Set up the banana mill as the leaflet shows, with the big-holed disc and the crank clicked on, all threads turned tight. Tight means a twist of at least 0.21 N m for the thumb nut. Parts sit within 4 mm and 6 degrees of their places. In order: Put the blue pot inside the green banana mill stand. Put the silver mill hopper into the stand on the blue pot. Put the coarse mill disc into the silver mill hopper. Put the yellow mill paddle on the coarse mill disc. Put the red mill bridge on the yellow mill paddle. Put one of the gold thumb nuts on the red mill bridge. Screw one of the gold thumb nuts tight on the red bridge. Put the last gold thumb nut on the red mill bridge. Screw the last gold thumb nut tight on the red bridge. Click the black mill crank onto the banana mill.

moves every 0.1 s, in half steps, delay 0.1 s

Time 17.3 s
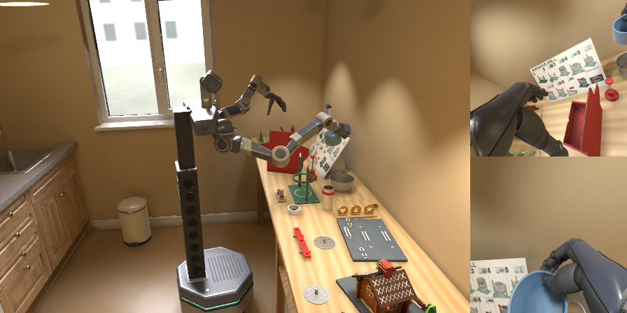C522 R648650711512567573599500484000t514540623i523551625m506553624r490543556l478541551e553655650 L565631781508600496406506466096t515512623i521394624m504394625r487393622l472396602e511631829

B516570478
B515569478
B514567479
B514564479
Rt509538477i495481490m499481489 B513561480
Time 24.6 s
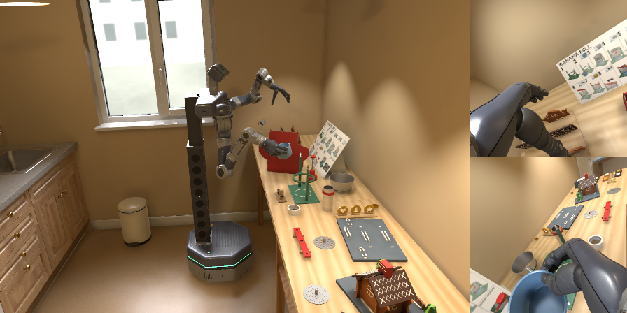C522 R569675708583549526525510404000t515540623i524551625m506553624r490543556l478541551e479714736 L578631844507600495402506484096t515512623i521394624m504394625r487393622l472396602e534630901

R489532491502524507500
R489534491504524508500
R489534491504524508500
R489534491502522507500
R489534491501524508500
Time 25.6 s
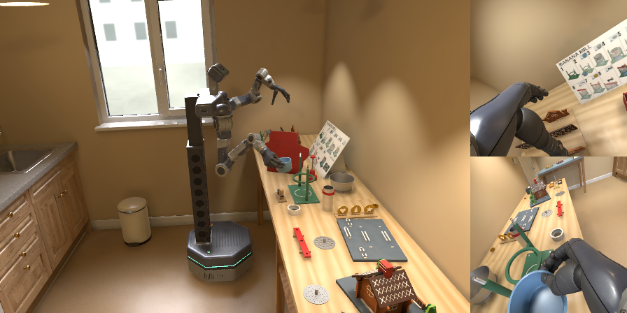C522 R564695702579561490478513403000t515540623i524551625m506553624r490543556l478541551e476715750 L578631844507600495402506484096t515512623i521394624m504394625r487393622l472396602e534630901

R492534491502524507500
R492534491502522507500
R489534491502522507500
R489534491502524507500
R492532491504524505500e510498470
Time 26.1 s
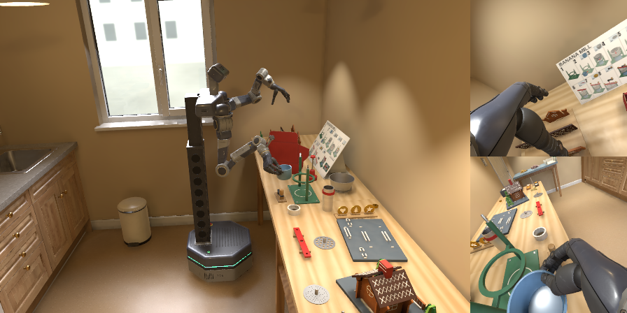C522 R562705699570566474456512411000t515540623i524551625m506553624r490543556l478541551e477715749 L578631844507600495402506484096t515512623i521394624m504394625r487393622l472396602e534630901

R493530492504522505500
R492526494502518507500
R494518498504512505500
R497508498
hold
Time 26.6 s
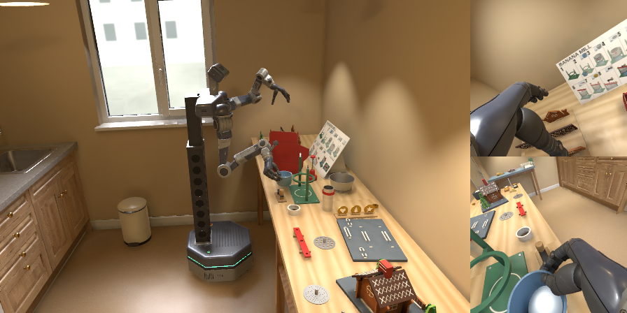C522 R560712697562570465442511419000t515540623i524551625m506553624r490543556l478541551e479715744 L578631844507600495402506484096t515512623i521394624m504394625r487393622l472396602e534630901

hold
R515506487
R532514472503500500500
R538514466
R539510469503500500500
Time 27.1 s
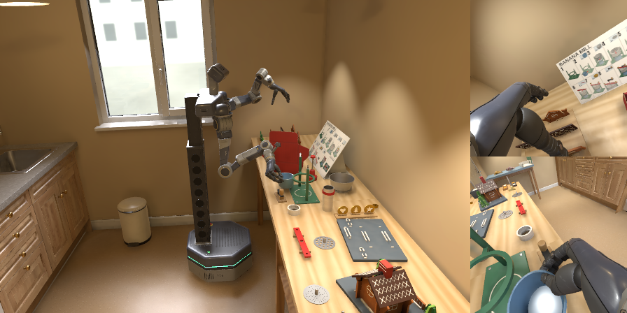C522 R565715693561571465441512420000t515540623i524551625m506553624r490543556l478541551e483714737 L578631844507600495402506484096t515512623i521394624m504394625r487393622l472396602e534630901

R535506474
R528504476
R521506483
R513510490
R505506496
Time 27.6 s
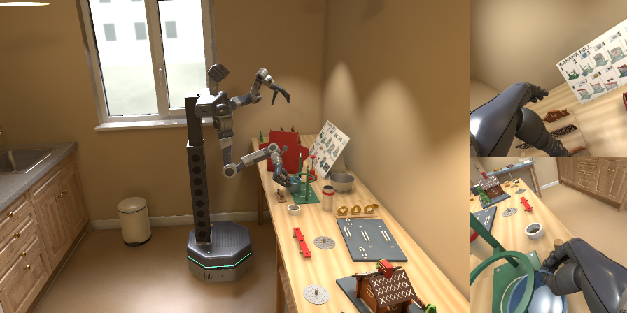C522 R574718686561571465441512420000t515540623i524551625m506553624r490543556l478541551e488711730 L578631844507600495402506484096t515512623i521394624m504394625r487393622l472396602e534630901

hold
hold
R497498500t505521491i497489495m499490495
R497496500t499500500i500499500m500499500
R496492502t500499500i500502500m500501500
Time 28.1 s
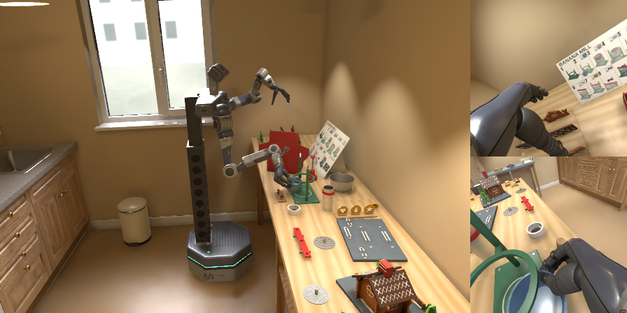C522 R574718686561571466441512420000t515539624i524551625m506553624r490543556l478541551e489711730 L578631844507600495402506484096t515512623i521394624m504394625r487393622l472396602e534630901

R495488504t500498500i500503500m500503500
R485476509t501498499i500504499m500504499
R477464520498500499500t501493500i500509500m500508500r500499502l500499501e498498496
R476470542493502500500t500485500i500518500m500516500r500497503l501497503
R481482558484502501500t500478501i500524501m500522501r500498506l501498505
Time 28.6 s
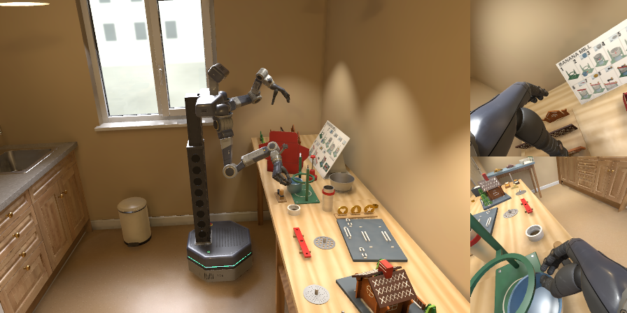C522 R571712689562570465441512420011t516533624i524559624m507560624r490542557l478541552e488711731 L578631844507600495402506484096t515512623i521394624m504394625r487393622l472396602e534630901

R486500570482502501500t500480501i500521501m500520501l500499503
R492516567482502501500t500487500r500500503l500500502
R498540542487500500500r500500502l500501503
R504556511r500500502
R514548488r500500502
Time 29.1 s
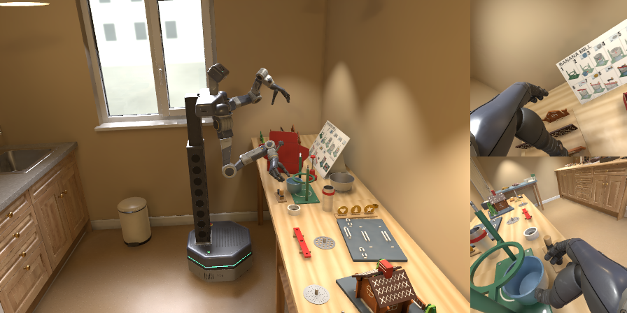C522 R569717704561565455440500420057t515511624i524583626m507583625r490540563l478539557e483714740 L578631844507600494402506484096t515512623i521394624m504394625r487393622l472396602e534630901

R523530480r500500502l500500502e517494475
R530512478500500500500r500500502
R531502476
R531498476l501499500
R528498476
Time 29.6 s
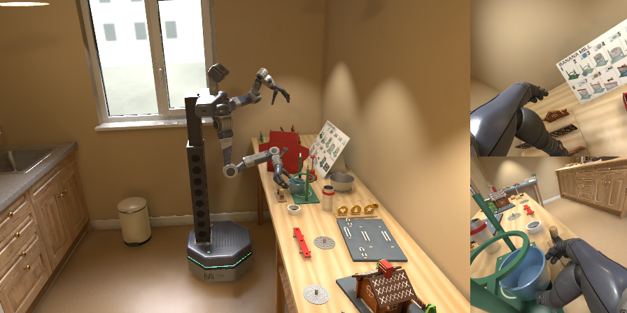C522 R577723698561565454440499420058t515510624i524583626m507583625r490540566l478540559e490712733 L578631844507600495402506484096t515512623i521394624m504394625r487393622l472396602e534630901

R527498478
R525498481i499500500
R514498488t500500501
R504498495
hold
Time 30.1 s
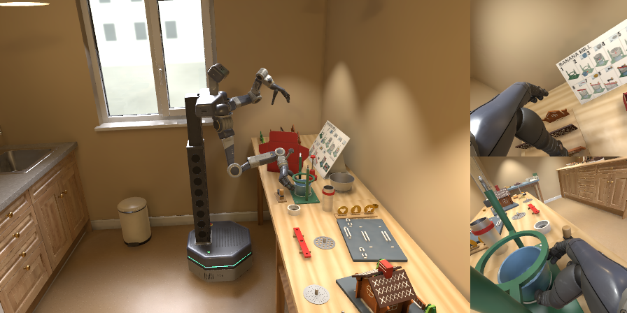C522 R583723693561565454440500420058t515510624i523583626m507583625r490540566l479539559e494710729 L578631844507600495402506484096t515512623i521394624m504394625r487393622l472396602e534630901

hold
Ri501500500
R493498502t500506499i500497499m500496499
R475494516t500501500i500497500m500497500
R456486532t500509500i500490500m500489500
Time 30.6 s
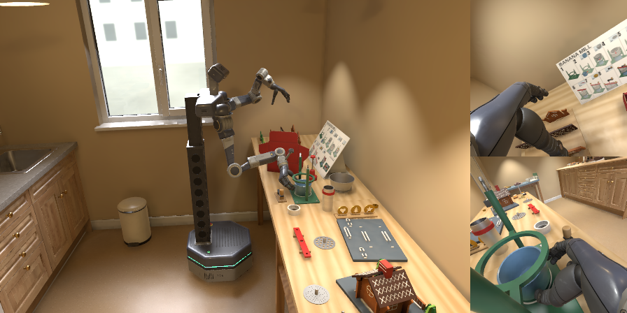C522 R582722694561565454440499420054t515513625i523582625m507581625r490540566l479539559e494710729 L578631844507600495402506484096t515512623i521394624m504394625r487393622l472396602e534630901

R445462539t500511500i500488500m500488500
R447440540497498500500i500489500m500493500
R461442528492490507500t500504500i500495500m500495500e484504508
R479454514485482513500t500502499i500499500m500499500
R492464504481478515500t501518495i499491498m499490497r500500498l500501499
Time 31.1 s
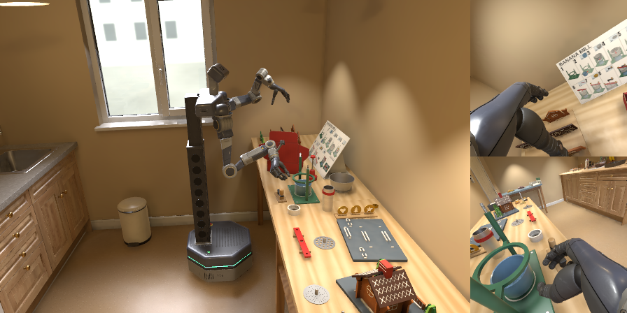C522 R570709703561566455447492416031t515523625i523569625m507569625r490540566l479539559e485713736 L578631844507600494402506484096t515512623i521394624m504394625r487393622l472396602e534630901

R497474500481478515500t500502500i500499500m500499500r500500501l500500501
R498480499481476515500t501509498i500495499m500496499r500500499l500500499
R497484500479476514500t499492502i501504501m500504502r500500501l500500501
R496488499479476514500m500503501
R497492500481476515500
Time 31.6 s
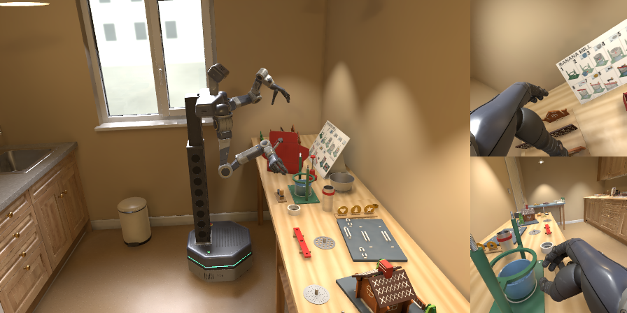C522 R570704703561567457470470410024t515528624i524567625m506567625r490540566l478539559e477715745 L578631844507600495402506484096t515512623i521394624m504394625r487393622l472396602e534630901

R499494502482474514500
R500496500480474513500
R498494499479476514500
R497492500479476514500
R497492500480474513500
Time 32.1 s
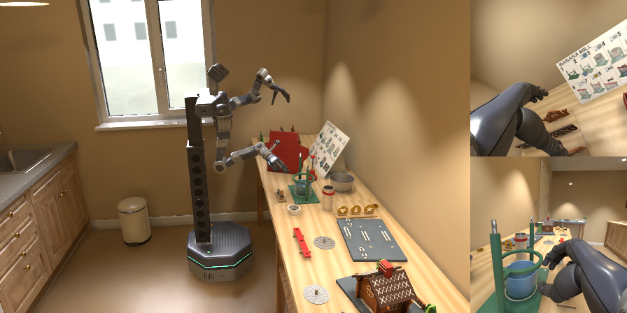C522 R570703703561568460497451413028t514525624i524568625m506568625r490540566l478539560e470714767 L578631844507600495402506484096t515512623i521394624m504394625r487393622l472396602e534630901

R497492500480474513500
R498488499480474513500
R498486499480474513500
R497488498480476513500
R497488498480476513500
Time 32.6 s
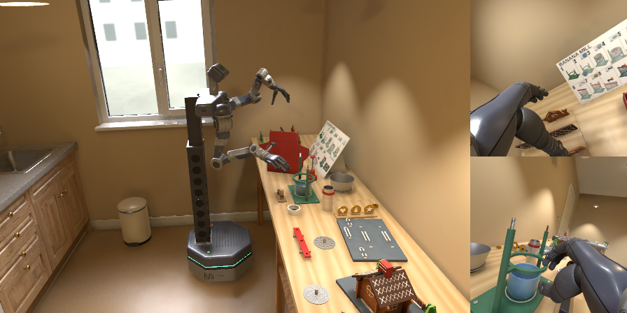C522 R570700703562569463524438426028t514525624i524568625m506568625r490540566l478539560e467712774 L578631844507600494402506484096t515512623i521394624m504394625r487393622l472396602e534630901

R498488499480474513500
R498486499480474513500
R498486499480478513500
R497488500481480511500
R497490500487484507500
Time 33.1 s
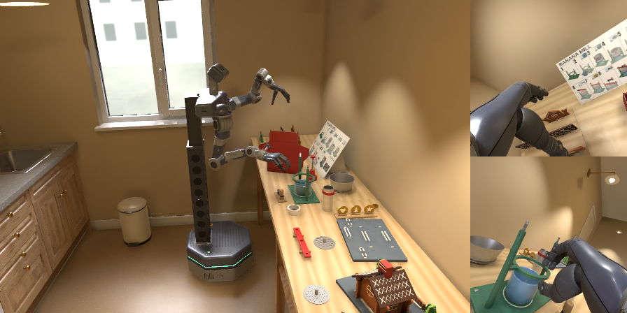C522 R571697703563570465547430446028t514525624i524568625m506568625r490540566l478539560e464712770 L578631844507600494402506484096t515512623i521394624m504394625r487393622l472396602e534630901

R498494499492488507500
R498498499
hold
hold
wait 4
B500498500
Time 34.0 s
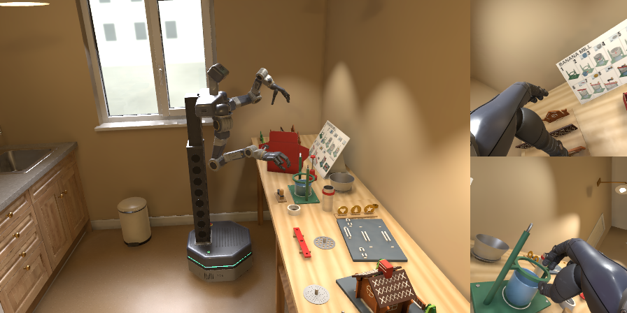C522 R571697703562570466552430451028t514525624i524568625m506568625r490540566l478539560e464713769 L578631844507600495402506484096t515512623i521394624m504394625r487393622l472396602e534630901

B500493500
B500485500
R499502494 B500476500
B500468500
B500462500
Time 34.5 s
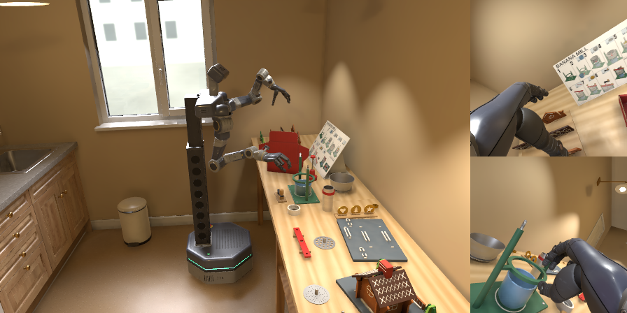C522 R571697694562570466552430451028t514525624i524568625m506568625r490540566l478539560e465713759 L579631835507600494402506484096t515512623i521394624m504394625r487393622l472396602e534630891

B499456500
B499450500
B500444500
B500440500
B500437500
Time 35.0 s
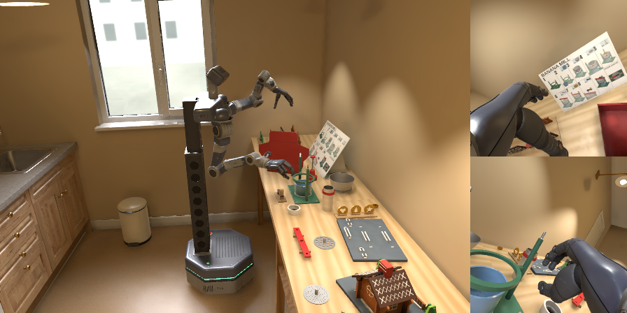C522 R573697665562570466552430451028t514525624i524568625m506568625r490540566l478539560e466713731 L580631806507600494402506484096t515512623i521394624m504394625r487393622l472396602e536630863

B500434500
B500432500
B499432500
B499433500
B499434500
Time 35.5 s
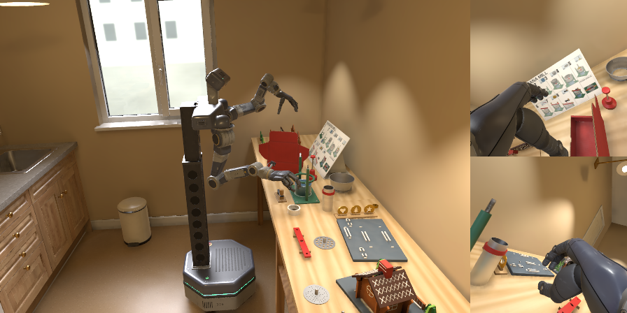C522 R574697628562570466552430451028t514525624i524568625m506568625r490540566l478539560e468713694 L582631769507600495402506484096t515512623i521394624m504394625r487393622l472396602e537631826

R497498500498500499500 B500435500
B500438500
B500442500
B499448500
B500453500
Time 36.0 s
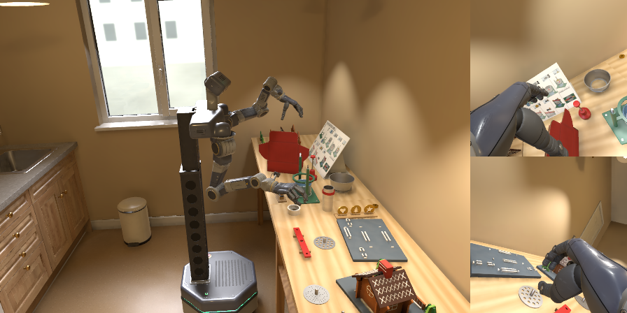C522 R576697594563570466552430451028t514525624i524568625m506568625r490540566l478539560e470713661 L584631735507600495402506484096t515512623i521394624m504394625r487393622l472396602e539630793

B500459500
B500466500
B499474500
B500481500
B500489500
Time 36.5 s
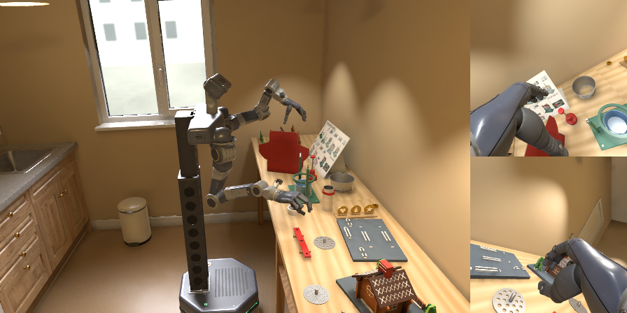C522 R577697577563570466552430451028t514525624i524568625m506568625r490540566l478539560e470713644 L584631718507600495402506484096t515512623i521394624m504394625r487393622l472396602e540631776

hold
hold
R507472523499492502500
R521450541498484503500
R533442556496478502500
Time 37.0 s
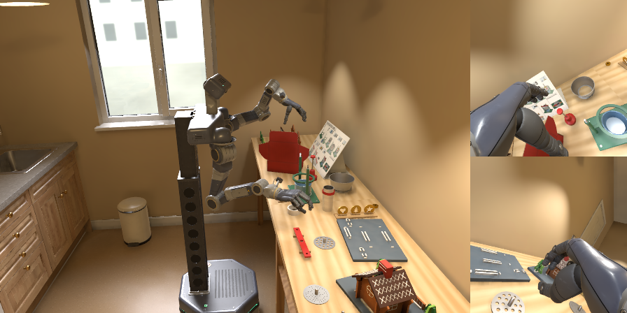C522 R579691582564570469555430455028t514525624i524568625m506568625r490540566l478539560e472714639 L584631718507600494402506484096t515512623i521394624m504394625r487393622l472396602e540630775

R540448566494474501500
R543460578494470501500
R545474585493468500500
R547486589491468498500
R549496588491468498500
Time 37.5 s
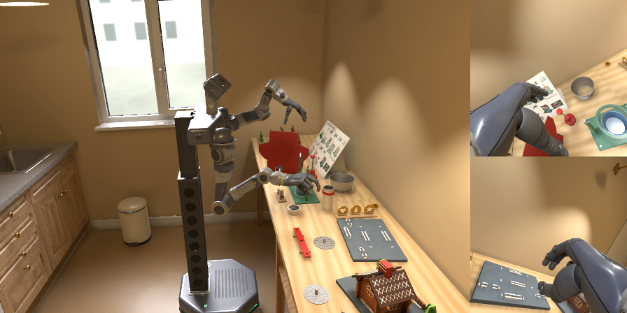C522 R592682603570569483565428476028t514525624i524568625m506568625r490540566l478539560e480715628 L584631718507600495402506484096t515512623i521394624m504394625r487393622l472396602e540630775

R550500586492466501500
R550500586493466502500
R550498586493466502500
R547498587492466504500
R548498585491466508500e573484448
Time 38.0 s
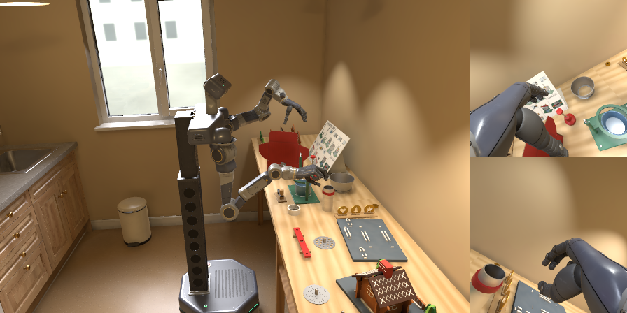C522 R606683628571570500570429504028t514525624i524568625m506568625r490540566l478539560e493715619 L584631718507600495402506484096t515512623i521394624m504394625r487393622l472396602e540630775

R548496582493466512500
R546496578495468514500
R546496578493470515500
R546496575492470517500
R544496574492470517500
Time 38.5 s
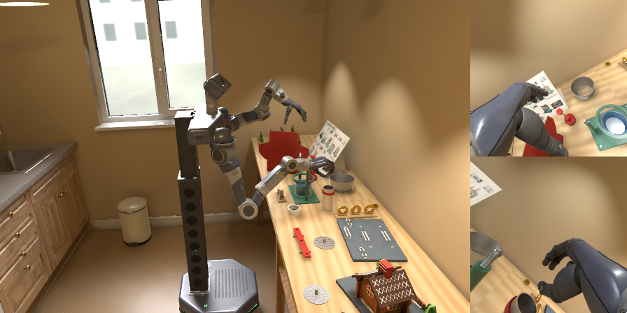C522 R618683648560579513574439528028t514525624i524568625m506568625r490540566l478539560e512708608 L584631718507600495402506484096t515512623i521394624m504394625r487393622l472396602e540630775

R542496573491472518500
R542498573493472520500
R544504574494470518500
R544516571495470516500
R540540566496472515500
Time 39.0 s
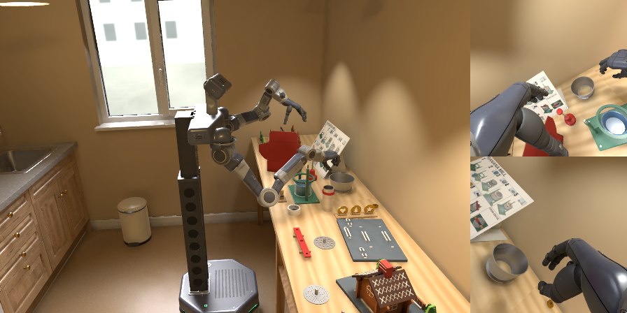C522 R631685671538590521572457555028t514525624i524568625m506568625r490540566l478539560e539689607 L584631718507600495402506484096t515512623i521394624m504394625r487393622l472396602e540630775

R537562561497476513500
R529574548499480512500
R522572537500484507500
R516556525502488504500
R508540516502492501500
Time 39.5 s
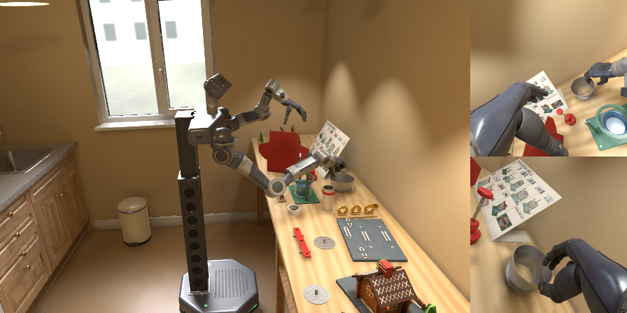C522 R639702683524594526564465568028t514525624i524568625m506568625r490540566l478539560e545684616 L585631718507600495402506484096t515512623i521394624m504394625r487393622l472396602e540630775

R502520507502496501500
R499506502
hold
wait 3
R498498496
hold
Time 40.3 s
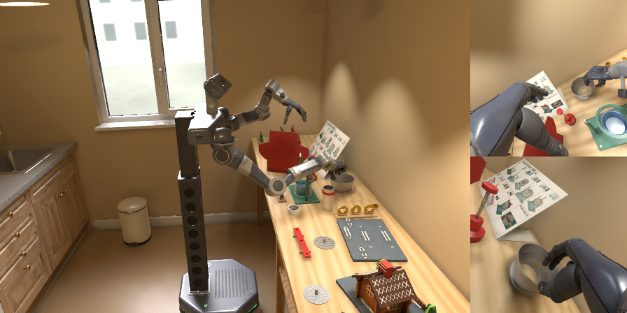C522 R639705684523594527563465569028t514525624i524568625m506568625r490540566l478539560e545684617 L584631718507600494402506484096t515512623i521394624m504394625r487393622l472396602e540630775

hold
hold
R498520499
R500544500498500499500
R502550504
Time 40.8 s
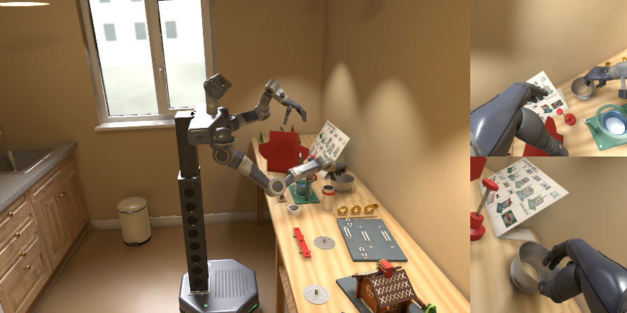C522 R639710684523594526563465569028t514525624i524568625m506568625r490540566l478539560e545685618 L584631718507600494402506484096t515512623i521394624m504394625r487393622l472396602e540630775

R504542505
R500536503
R499528502
R499514502
hold
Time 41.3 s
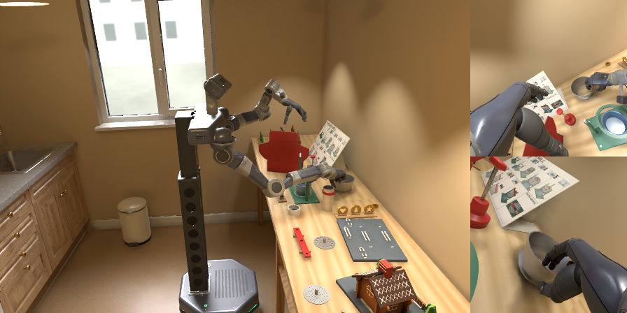C522 R640719685523594526563465569028t514525624i524568625m506568625r490540566l478539560e544687620 L584631718507600494402506484096t515512623i521394624m504394625r487393622l472396602e540630775

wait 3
Rt501505500i500495500m500495500
hold
Rt500505500i500495500m500495500
Rt500504500i500494500m500495500
Rt500504500i500495500m500495500
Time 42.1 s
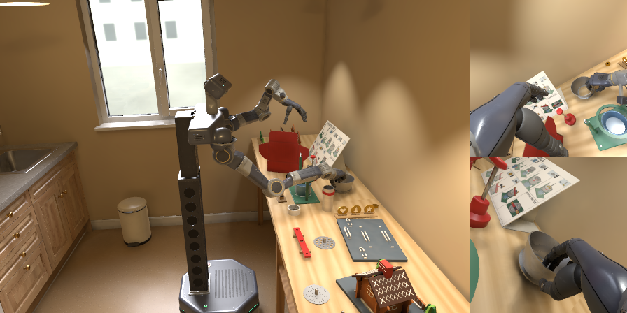C522 R640719685523594526563465569018t515530624i524563626m506563625r490540566l478539560e544687620 L584631718507600494402506484096t515512623i521394624m504394625r487393622l472396602e540630775

Rt500504500i500494500m500495500
Rt500504500i500494500m500495500
Rt500504500i500494500m500495500
Rt500504500i500497500m500494500
Rt500504500i499500499m500494499
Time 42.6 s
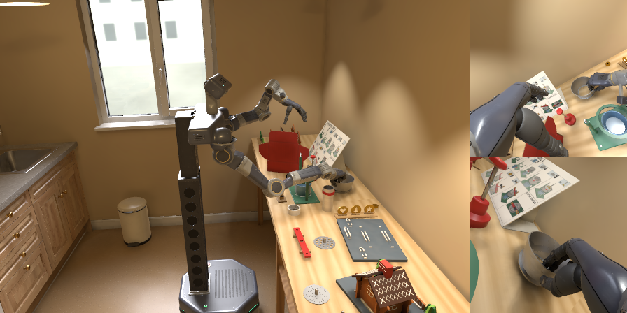C522 R640719685524594526563465569003t515536624i524555626m506555626r490540566l478539560e544687620 L584631718507600494402506484096t515512623i521394624m504394625r487393622l472396602e540630775

Rm500499499
Rt501512495i498491497m499494496r500500499l501500499
Rt503525489i497484495m499487493r500500497l501500497
Rt504534482i496480492m498482490
Rr500500497l501500497
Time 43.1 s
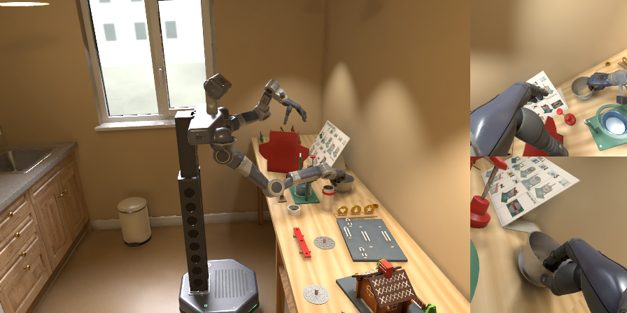C522 R640719685523594526563465569000t515539624i523552626m508552625r490540564l479539557e544687620 L584631718507600494402506484096t515512623i521394624m504394625r487393622l472396602e540630775

Rt504534482i495481491r500500497l501500497
hold
Rr500500497l500500498
Rt504534482r500500497l500500498
R497486500e506490495
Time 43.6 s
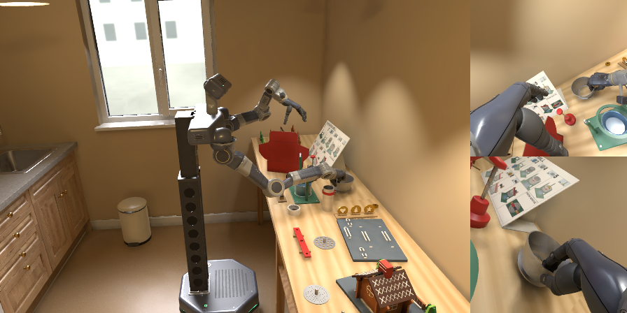C522 R640719685524594526563465569000t516539624i525552626m508552625r490540559l479539554e544687620 L584631718507600495402506484096t515512623i521394624m504394625r487393622l472396602e540630775

R497466500i494482492r500501498l500501498
R498448499
R496446499
R496450499i496481490m497482489r499501499l500501499
R498460499
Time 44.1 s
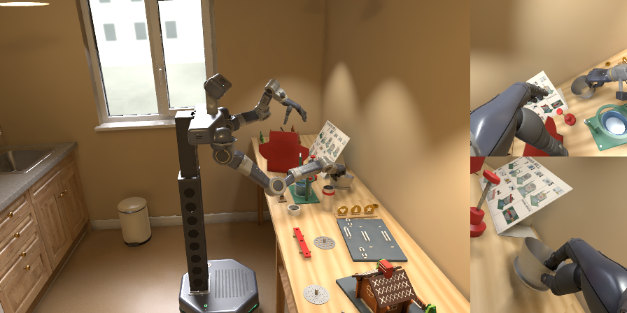C522 R640709685523594526563465569000t515540624i522552626m508553626r490541557l479540552e545684618 L585631718507600494402506484096t515512623i521394624m504394625r487393622l472396602e540630775

R498474499
Rt505533483i495482491r500501499l500501499
hold
hold
R480470497502506497500
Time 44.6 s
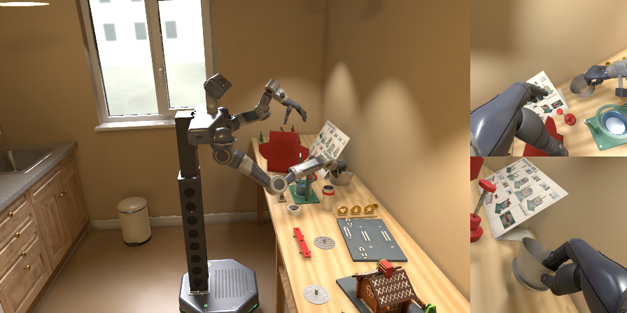C522 R641705685523594526563465569000t515539624i525551625m506554626r490542556l478542551e547682618 L585631718507600494402506484096t515512623i521394624m504394625r487393622l472396602e540630775

R461440495504510495500
R448422495504512495500
R444418495504514495500e488508476
R432426493506518492500e481516478
R419442494506522492500
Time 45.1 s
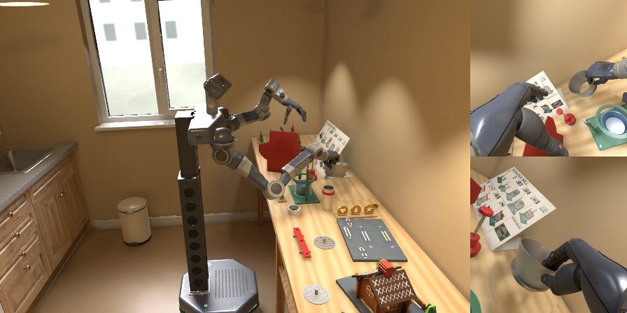C522 R628686684531592525570460559000t514539624i525551625m506554626r490542556l478542551e542687611 L584631718507600494402506484096t515512623i521394624m504394625r487393622l472396602e540630775

R408464492507524490500
R400476492509526489500
R399474493510526490500t507533483i493481491r500501500
R402464493511524489500
R404462494510524490500e464532518
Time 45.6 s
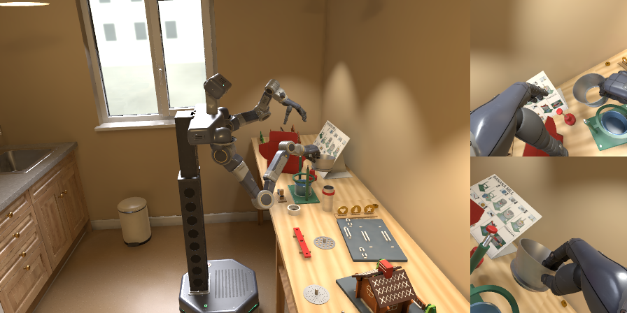C522 R603677682546586523577449538000t514539624i525551626m506554626r490543556l478542551e528701613 L584631718507600494402506484096t515512623i521394624m504394625r487393622l472396602e540630775

R405466493510522490500e468524518
R414488494509518492500
R425514496506514495500
R444538497
R460550500
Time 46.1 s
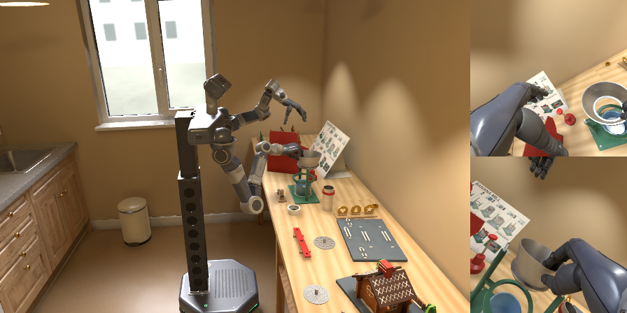C522 R583675680554581521578442522000t514539624i524551626m506554626r490543556l478542551e517708617 L584631718507600494402506484096t515512623i521394624m504394625r487393622l472396602e540630775

R473546499
R480532500
R490516500
R494504501t508533483i494480490m499480488
hold
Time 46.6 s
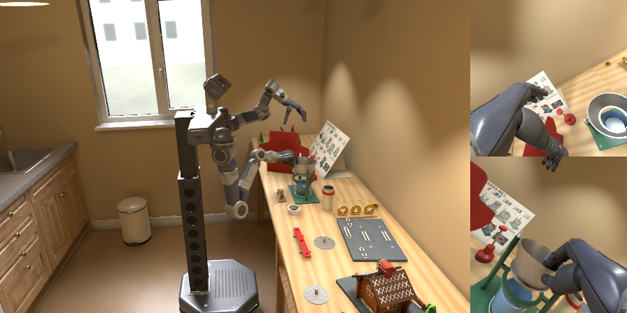C522 R578684681554581521578442523000t514539624i524551626m506554626r490543556l478542551e497714619 L584631718507600494402506484096t515512623i521394624m504394625r487393622l472396602e540630775

hold
R501496496498502509500
R502496494497502518500
R504498495497500520500
R502502497497500518500
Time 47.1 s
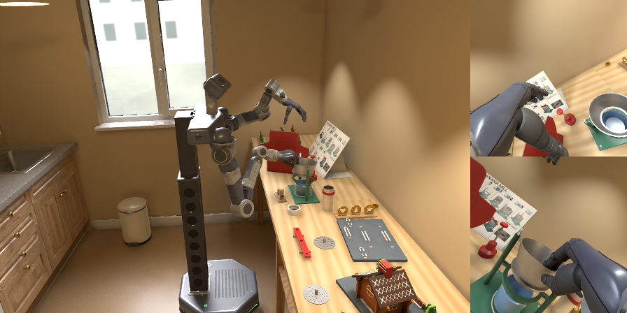C522 R578685680547586519583450523000t514539624i523551626m506554626r490543556l478542551e505712618 L584631718507600494402506484096t515512623i521394624m504394625r487393622l472396602e540630775

R501510498499500512500
R502516501
R506510502500500500500
R510502503
R512498504e520492493
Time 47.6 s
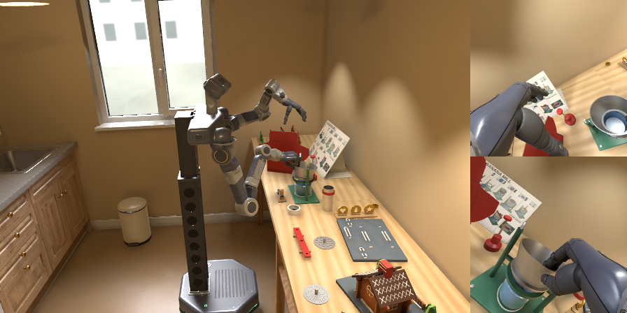C522 R580688680540590518587457524000t514539624i523552626m506554626r490543556l478542551e511710618 L584631718507600494402506484096t515512623i521394624m504394625r487393622l472396602e540630775

R511500506e516492495
R506504502501500496500t509532483m498480487
R497508498505500491500
R491514495505500486500
R488518496507500485500
